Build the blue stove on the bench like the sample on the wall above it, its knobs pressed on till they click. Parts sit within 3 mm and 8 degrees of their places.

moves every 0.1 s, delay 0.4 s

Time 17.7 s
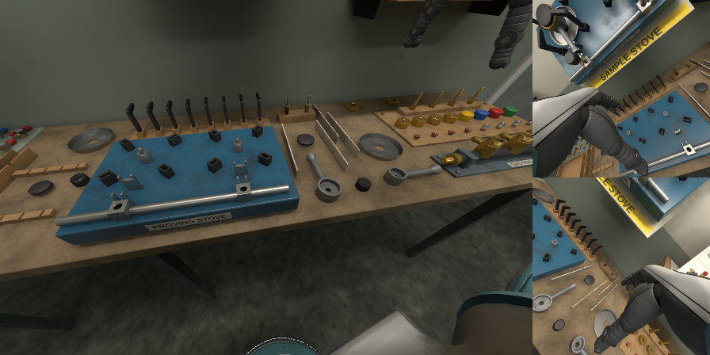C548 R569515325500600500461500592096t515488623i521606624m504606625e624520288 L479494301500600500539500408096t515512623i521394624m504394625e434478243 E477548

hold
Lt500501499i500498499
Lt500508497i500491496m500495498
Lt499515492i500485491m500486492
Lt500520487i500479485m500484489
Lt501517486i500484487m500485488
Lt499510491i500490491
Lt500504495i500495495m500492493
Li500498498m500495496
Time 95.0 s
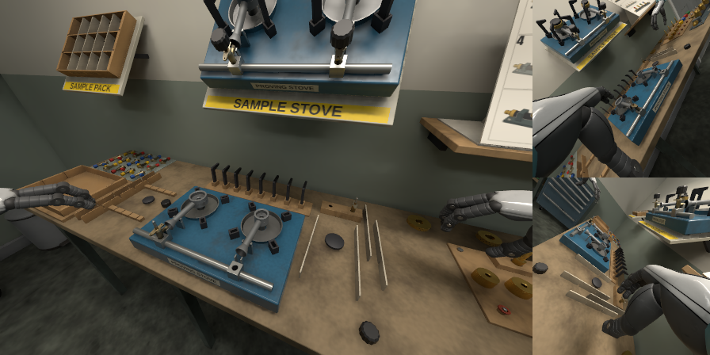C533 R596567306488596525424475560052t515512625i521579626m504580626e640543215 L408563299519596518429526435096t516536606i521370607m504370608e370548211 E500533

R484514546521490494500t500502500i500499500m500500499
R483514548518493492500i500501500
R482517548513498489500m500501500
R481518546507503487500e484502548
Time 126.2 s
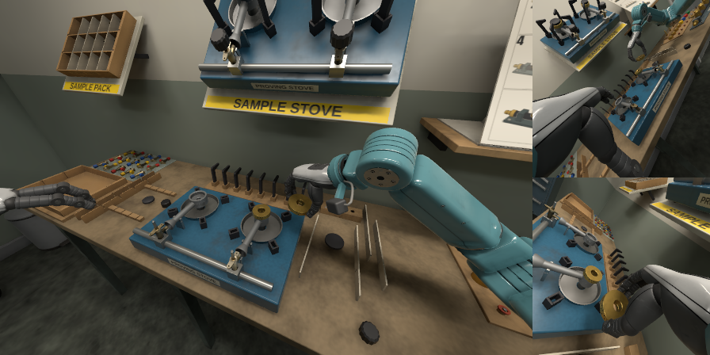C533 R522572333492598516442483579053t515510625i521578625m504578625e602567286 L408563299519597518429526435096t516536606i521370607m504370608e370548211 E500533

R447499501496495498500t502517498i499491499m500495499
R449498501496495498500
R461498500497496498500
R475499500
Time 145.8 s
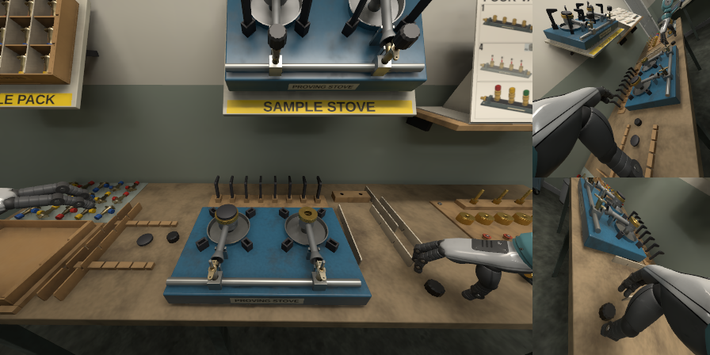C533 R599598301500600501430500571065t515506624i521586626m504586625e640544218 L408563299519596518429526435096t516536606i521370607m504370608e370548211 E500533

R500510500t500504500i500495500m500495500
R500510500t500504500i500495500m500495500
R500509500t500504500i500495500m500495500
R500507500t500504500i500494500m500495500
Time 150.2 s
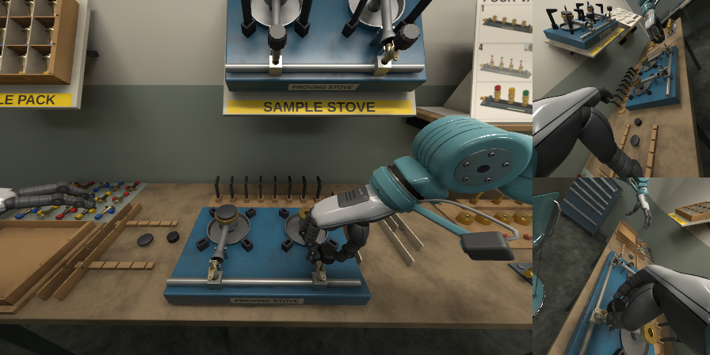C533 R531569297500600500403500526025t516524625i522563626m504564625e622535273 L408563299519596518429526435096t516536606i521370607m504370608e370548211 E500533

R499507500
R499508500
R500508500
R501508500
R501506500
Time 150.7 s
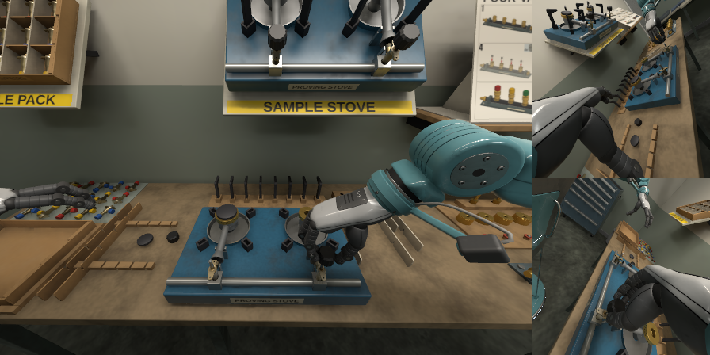C533 R530571297500600499403500526025t516524625i522563626m504564625e622536273 L408563299519596518429526435096t516536606i521370607m504370608e370548211 E500533

R500503500
R500501500
hold
hold
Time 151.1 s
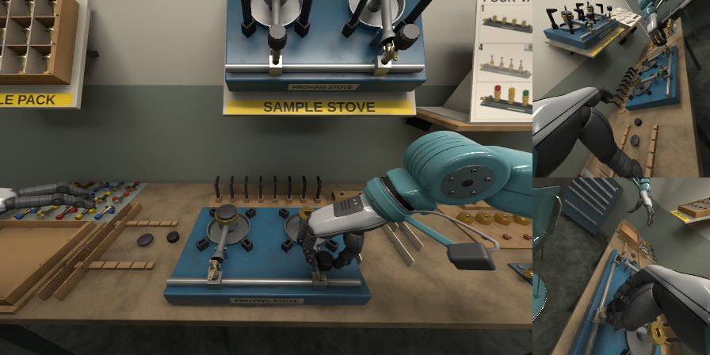C533 R530574297500600498403500526025t516524625i522563626m504564625e622537273 L408563299519596518429526435096t516536606i521370607m504370608e370548211 E500533

Rt501506499i499496499m500498499
R500499500t500501500i500499500m500499500
R500498500t500499500i500501500m500501500
R500496500t500499500i500502500m500502500
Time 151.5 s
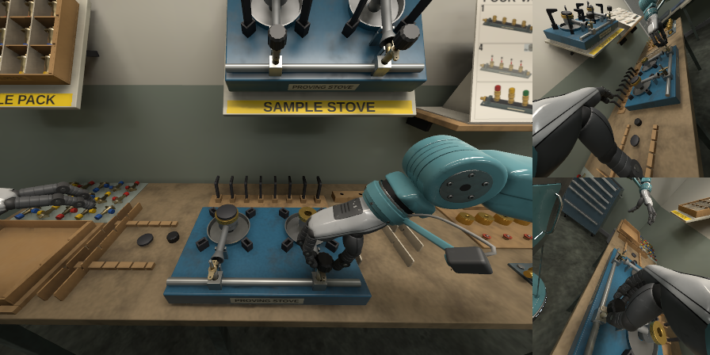C533 R530575297500600498403500526025t516524625i522563626m504564625e622538273 L408563299519596518429526435096t516536606i521370607m504370608e370548211 E500533

R500492500t500498500i500502500m500503500
R500489500501500500500t500498500i500503500m500503500
R501489500502500500500t500495500i500509500m500508500
R501492500t500497500i500508500
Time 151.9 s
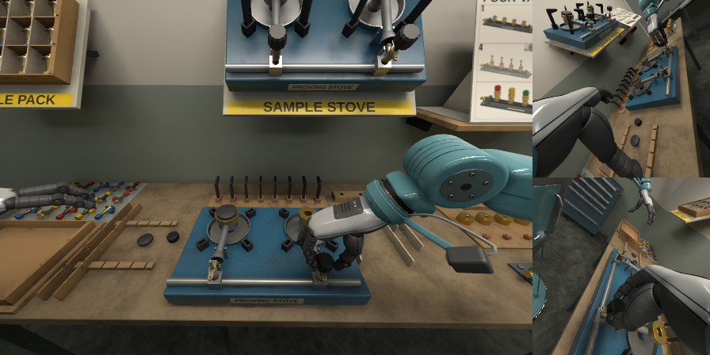C533 R530575297500600498403500526027t516523625i522564626m504564626e622538273 L408563299519596518429526435096t516536606i521370607m504370608e370548211 E500533

R500496500t500499500
Rt500501500i499501500
R500499500
hold
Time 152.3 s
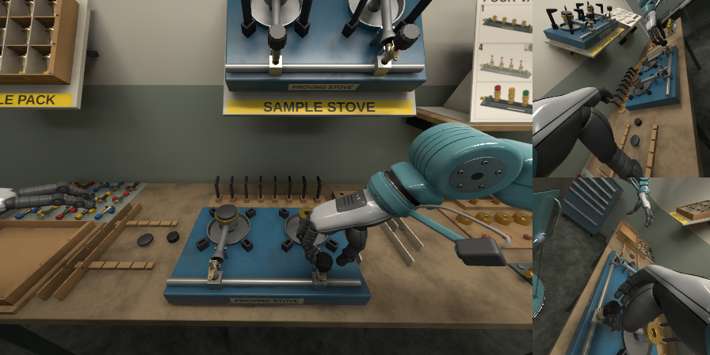C533 R530571297500600500403500526034t515520625i522569626m504569626e622536273 L408563299519596518429526435096t516536606i521370607m504370608e370548211 E500533

Rt500505500i500495500m500497500
R500499500t500507500i500493500m500494500
R499498501i500493500
R499498501t500506500i500492500m500494500
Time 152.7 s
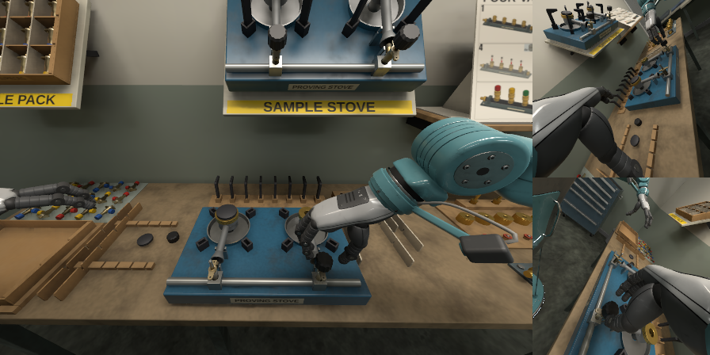C533 R530570297500600500403500526040t515519625i521574626m504574626e622536273 L408563299519596518429526435096t516536606i521370607m504370608e370548211 E500533

Rt499506500i500492500m500494500
Rt499505499i500492499m500494499
R499501500t500505499i500492499m500494499
R499502500t500505500i500493500m500495500
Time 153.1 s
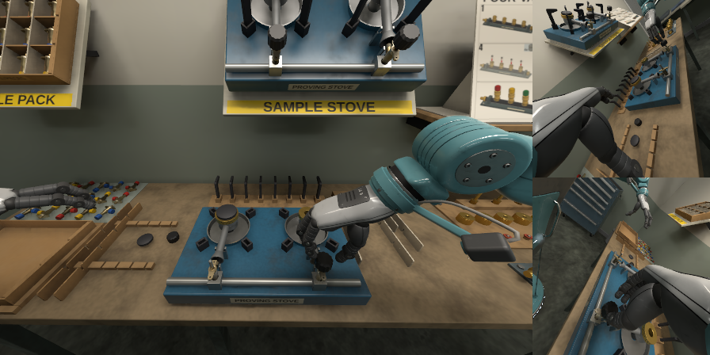C533 R530569297500600500403500526029t516525625i521568626m504569626e622535273 L408563299519596518429526435096t516536606i521370607m504370608e370548211 E500533

R500503500i500495500m500496500
R500504500t500504500i500494499m500495500
R500505500t500505500m500495500
R500506500t500505500i500497500m500495500
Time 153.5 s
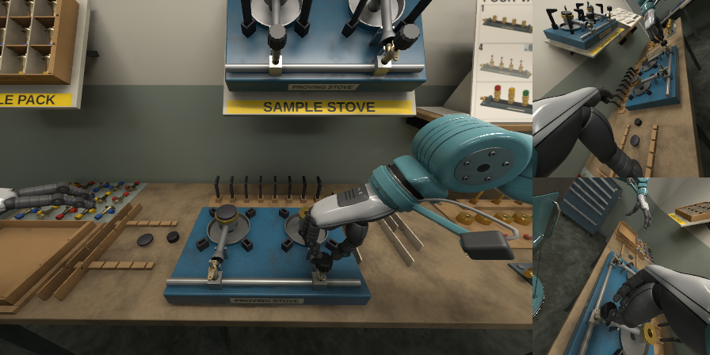C533 R530569297500600500403500526014t515531624i521558625m504562625e622535273 L408563299519596518429526435096t516536606i521370607m504370608e370548211 E500533

R501507500t500505500m500495500
R501510499t500505500m500496500
R501513499500500499500t500507497i500496498m500498499
R501515500t501518494i499490496m501495498
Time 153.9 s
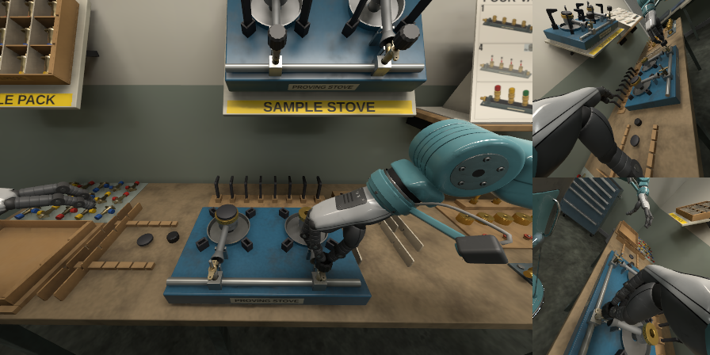C533 R530571297500600500403500526002t515536624i521551625m504556625e622536273 L408563299519596518429526435096t516536606i521370607m504370608e370548211 E500533

R501517501t503527488i498484492m501493496
R501518501t503528488m501493497
R500518502499500500500i498485492
R500513502m500496498
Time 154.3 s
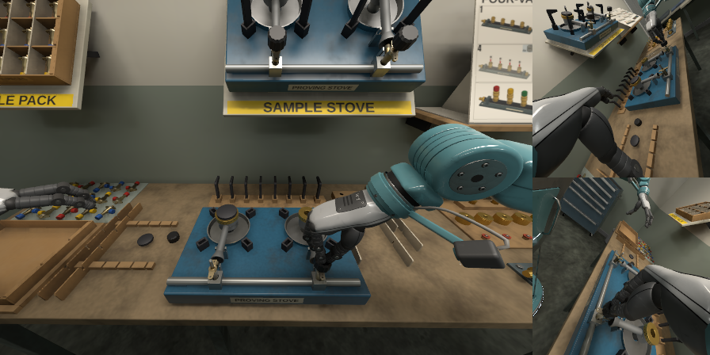C532 R530571298499600501403499526000t515539625i521550626m504551625e622537273 L408563299519596518429526435096t516536606i521370607m504370608e370548211 E500533

R500507502
R499502502
R499497501
R500495500
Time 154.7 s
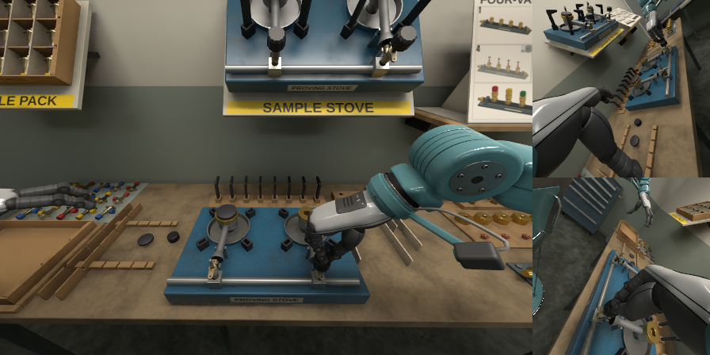C532 R530572298500600501403499526000t515541624i522548625m505547623e622537274 L408563299519596518429526435096t516536606i521370607m504370608e370548211 E500533

R500494500
Rt504523489
hold
hold
